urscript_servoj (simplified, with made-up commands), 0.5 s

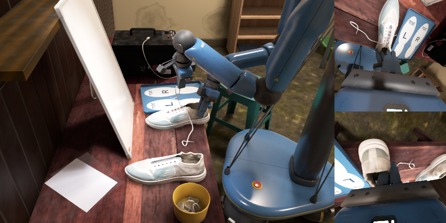R joints -39 -5 95 10 -64 3, 383 72 58, 24 39 -89, -58 79 19, 9. L joints -4 5 115 19 -112 -134, 460 120 218, 9 -31 -95, 54 -78 31, 1. Torso joints 497. Base. Camera 239 1090 825, 22 -77 -60, -96 -28 1
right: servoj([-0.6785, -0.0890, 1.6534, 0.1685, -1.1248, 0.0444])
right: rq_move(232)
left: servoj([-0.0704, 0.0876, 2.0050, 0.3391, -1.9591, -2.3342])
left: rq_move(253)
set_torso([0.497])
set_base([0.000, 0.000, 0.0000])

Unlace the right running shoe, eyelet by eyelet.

right: servoj([-0.6812, -0.0902, 1.6443, 0.1631, -1.1163, 0.0467])
right: rq_move(255)
left: servoj([0.0430, 0.1221, 1.7228, 0.1923, -1.9082, -2.5958])
left: rq_move(255)
set_base([0.000, 0.000, -0.0003])
